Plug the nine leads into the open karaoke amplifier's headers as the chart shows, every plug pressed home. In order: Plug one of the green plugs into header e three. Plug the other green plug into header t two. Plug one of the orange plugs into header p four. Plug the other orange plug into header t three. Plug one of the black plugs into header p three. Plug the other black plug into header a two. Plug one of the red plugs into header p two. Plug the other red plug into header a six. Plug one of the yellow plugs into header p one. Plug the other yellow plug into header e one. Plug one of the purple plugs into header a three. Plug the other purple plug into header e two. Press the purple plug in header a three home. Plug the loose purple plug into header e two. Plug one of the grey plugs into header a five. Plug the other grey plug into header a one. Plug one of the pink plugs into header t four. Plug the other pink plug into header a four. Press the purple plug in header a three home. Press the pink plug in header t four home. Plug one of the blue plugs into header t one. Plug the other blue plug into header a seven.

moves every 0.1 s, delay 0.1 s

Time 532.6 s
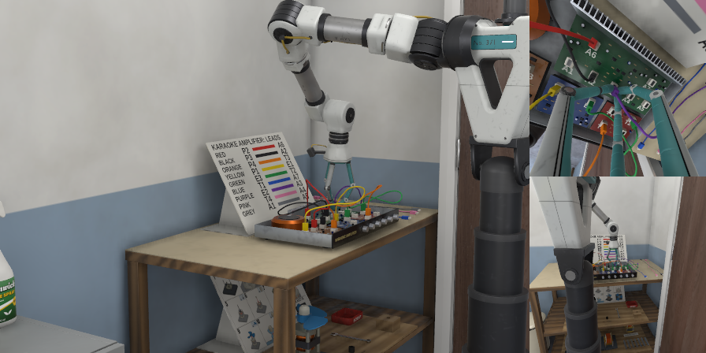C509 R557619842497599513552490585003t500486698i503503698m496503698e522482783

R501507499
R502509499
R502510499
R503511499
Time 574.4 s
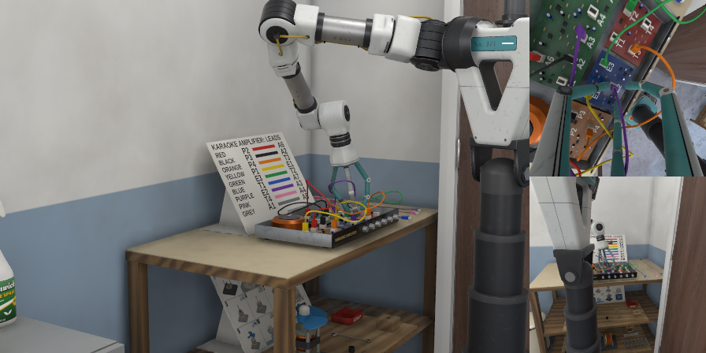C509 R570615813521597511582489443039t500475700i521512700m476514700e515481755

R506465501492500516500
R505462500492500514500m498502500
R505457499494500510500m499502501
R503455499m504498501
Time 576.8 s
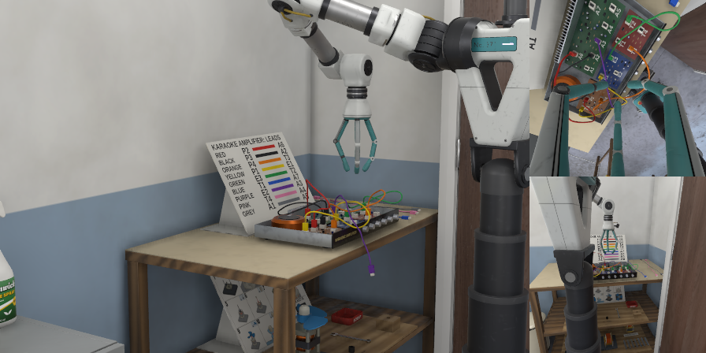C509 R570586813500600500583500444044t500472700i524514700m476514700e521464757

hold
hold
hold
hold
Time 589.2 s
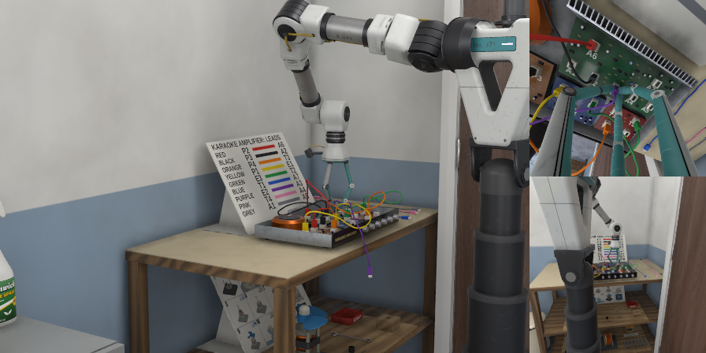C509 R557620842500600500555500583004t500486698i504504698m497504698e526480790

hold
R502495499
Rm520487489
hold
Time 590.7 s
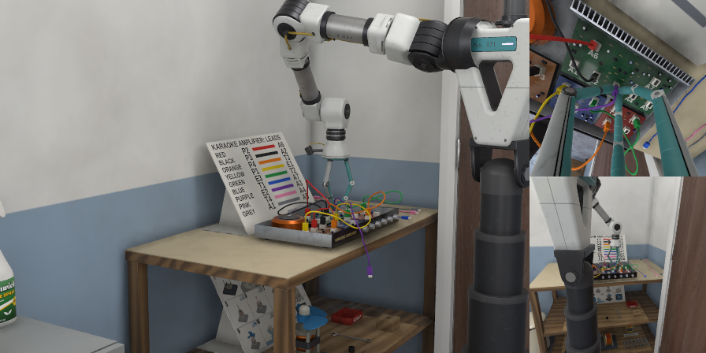C509 R557618842500600500555500583004t500487698i504504698m497504698e526479789

R501498499i476484487m524484487
R501498500
R501500500t500521492
R502502500
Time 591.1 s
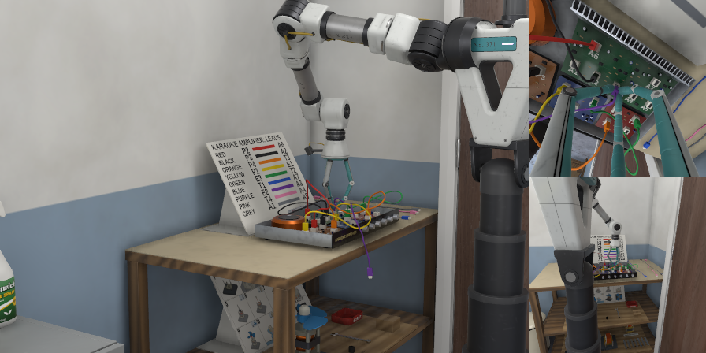C509 R557618842500600500555500583003t500487698i504504698m497504698e526479789

R502504499e503505508
R502505499e503504508
R501507499t500524491i472482484m527482484
R501508499t500527489i468480481m531480481
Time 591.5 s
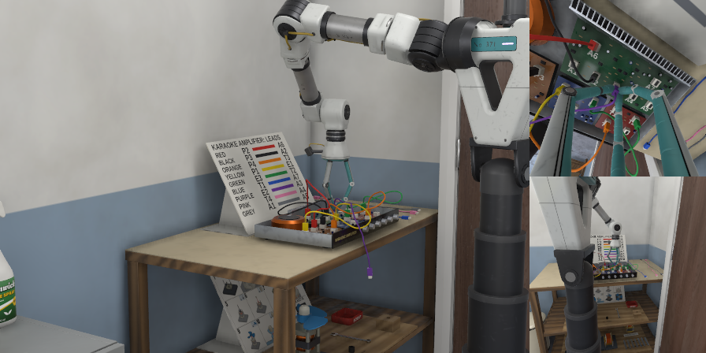C509 R557619842500600500555500583003t500487698i504504698m497504698e526479790

R501509499t500530487i465478478m534478478
R501508499
R502508499
R502506500
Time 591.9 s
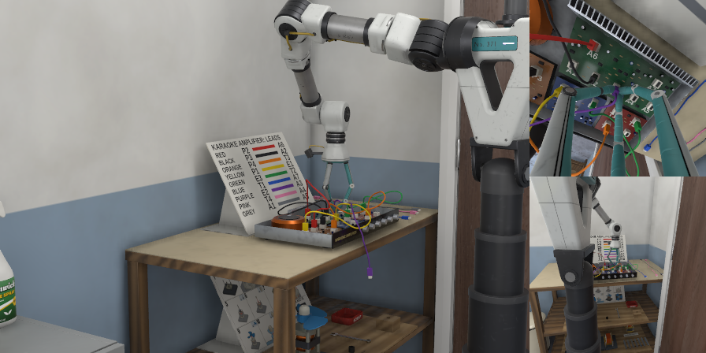C509 R557621842499600500555500583003t500488697i504504698m497504697e527480791

hold
hold
hold
R502502500t500529488m533478479
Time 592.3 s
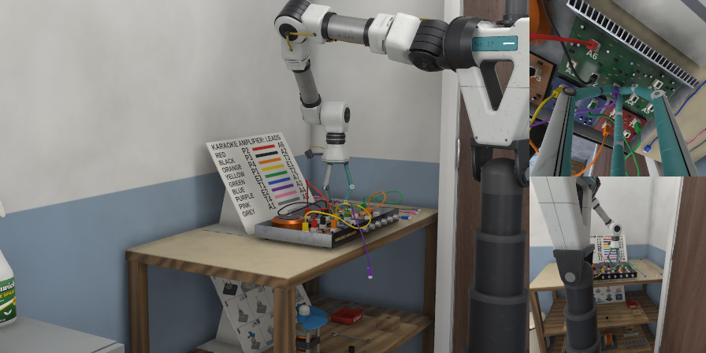C509 R557621842499600500555500584003t500488697i504504698m498504697e527481791

R502499499t500527489i467479480m531479481
R502496499i468480481
R502494499t500526490i469480481m530480482
R502492500i469480482m529480482
R502492500t500523491i473482484m526482485
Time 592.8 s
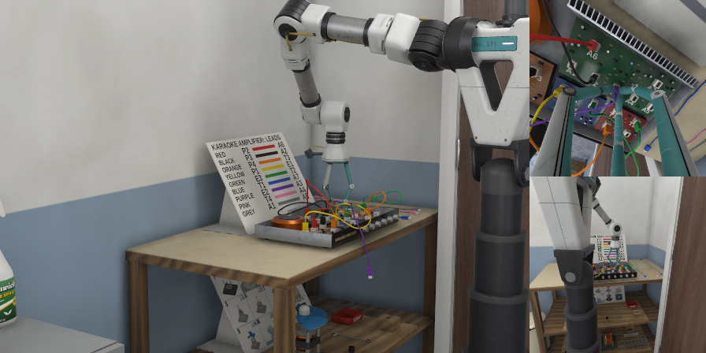C509 R557621842499600500555500583003t500488697i504504698m497504698e526480791

R502492500t500526490i470481482m529481483
hold
hold
Rt500525490
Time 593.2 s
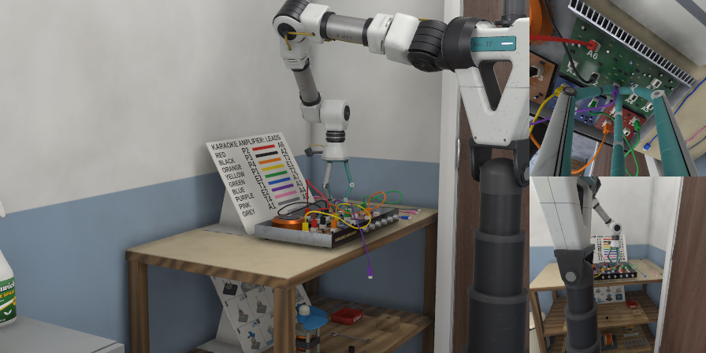C509 R557620842500600500555500583003t500487698i504504698m497504698e526479790

Rt500523491i474483485m525483485
Rt500517494i480487490m519487490
hold
hold
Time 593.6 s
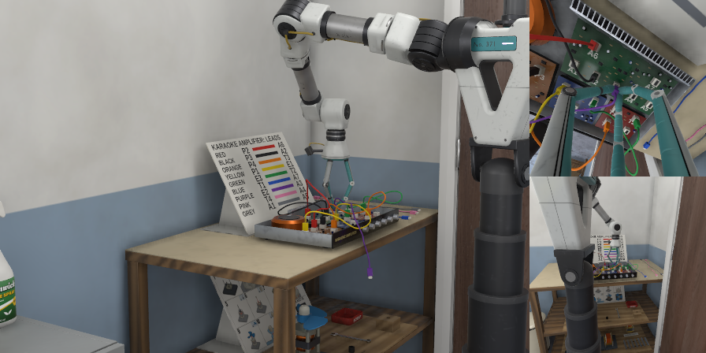C509 R557619842500600500555500583003t500487698i504504698m497504698e526479790

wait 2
R501501499
R501502499
hold
Rt500520493i477485487m522485488
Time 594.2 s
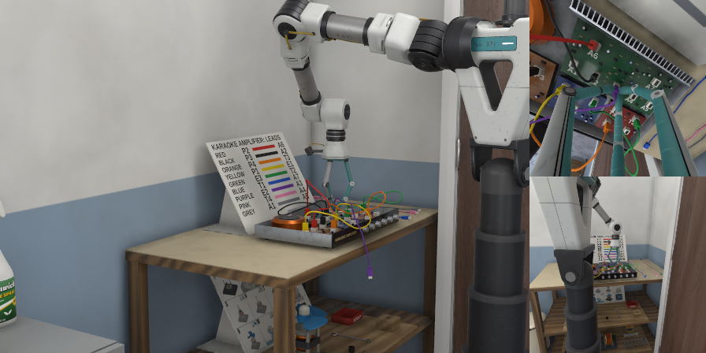C509 R557619842500600500555500583004t500487698i504504698m497504698e526479790

Rt500523491i473483485m525483485
Rt500525490i470481483m528481483
hold
Rt500528488i468480480m531480480
R501499500t500530487i466478478m533478479
R501498500i465478478m534478478
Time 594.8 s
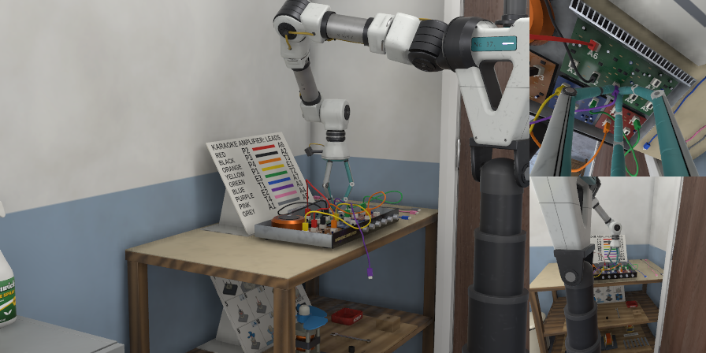C509 R557619842500600500555500583003t500488697i504504698m497504698e526479790

R501499500
R501501499t500527489i468480481m530480481
R502503499t500520492i476484486m523484487
R502505499t500522492i474483485m525483486
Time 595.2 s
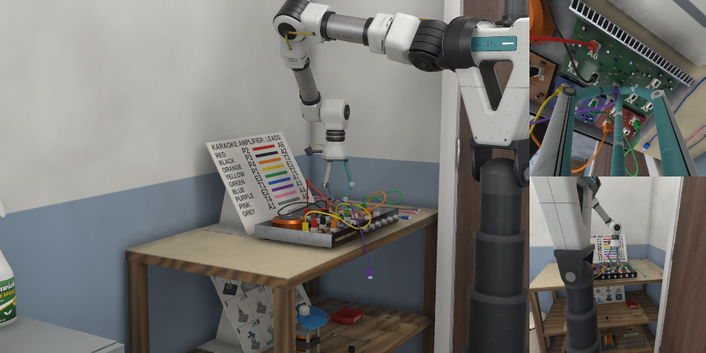C509 R557619842500600500555500583003t500488697i504504698m497504698e526479790

R501506500t500525490i470481482m529481483
R501508499t500528488i466479479m532479480
R501509499t500530487i465478477m534478478
R502510499i465478478
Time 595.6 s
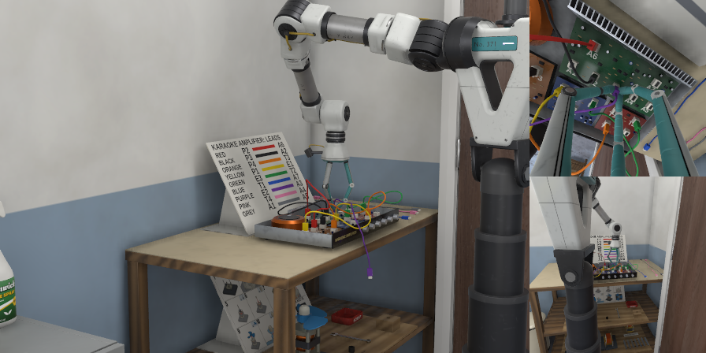C509 R557620842499600501555500583003t500488697i504504698m497505697e526480791

R502510499t500529488
R501508500
hold
R501508500
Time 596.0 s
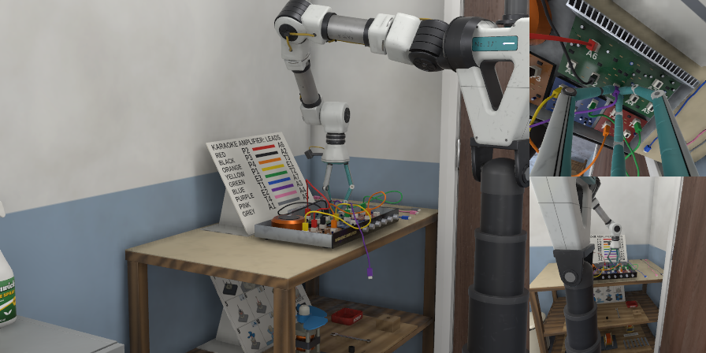C509 R557621842499600501555500583003t500488697i504504698m498505697e527481791

hold
hold
R501503499t500522492i473482485m525482486
R501500499t500514496i482488491m517488492
R501499499t500505499i494496498m506496498
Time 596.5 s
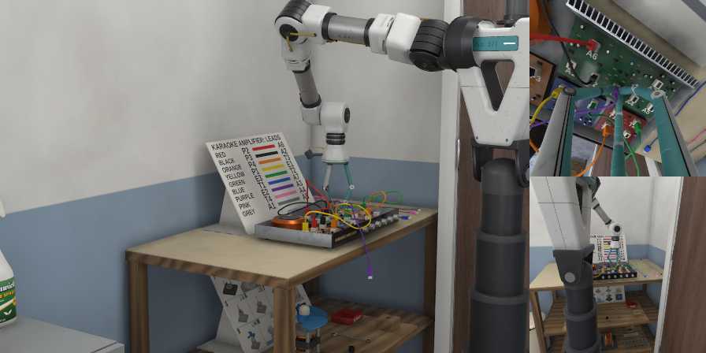C509 R557621842499600501555500584003t500488697i504504698m498505697e527481791

Rt500500499i501500500m500500499
R501500499501500501500t500500499i501500500m500500499
Rt500499499i501500499m499500499
Rt500499500i501500499m499500500
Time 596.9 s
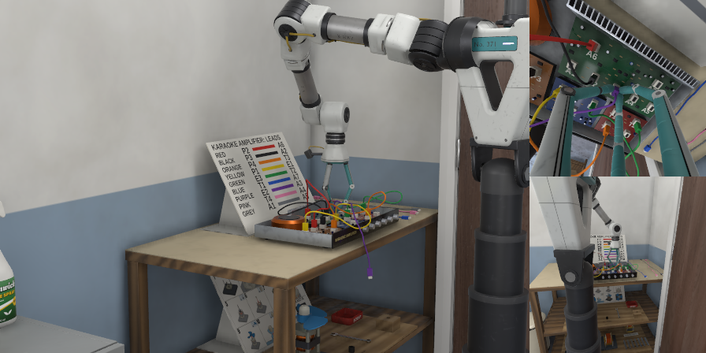C509 R557621842499600500555500583008t500486697i506506699m496506698e526481791

R502499499500500500500t500497500i502501500m497501500
Rt500497500i502501500
Rt500498500
Rt500501500i501501500m499501500
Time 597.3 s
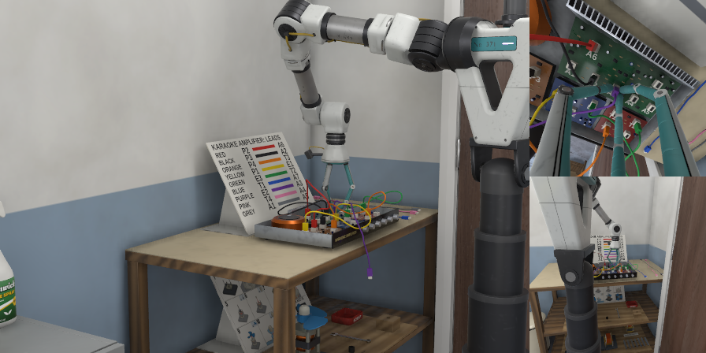C509 R557621842499600501555500583013t500483697i508507698m493507698e526480791

R502498499t500500501i506503500m493503501
R502495499t500500502i507503501m492502502
R502491499t500499502i506502501
R501487499t500499501m497500501
